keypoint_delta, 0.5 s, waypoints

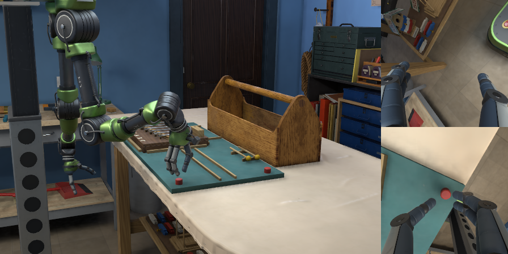R -38 508 1490, -3 100 -4, -62 -5 -78, 32, tips 0 -25 146, 12 24 147, -12 24 147. L -573 863 2321, 49 84 22, -52 49 -70, 126, tips 0 75 145, 12 -74 147, -12 -74 147. Base. Camera 1528, 0 23 97, 100 0 0

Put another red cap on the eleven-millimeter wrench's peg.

R500529500495500493505501506t500505500i500494500m500495500 L500500500500500500500500500 B500500500
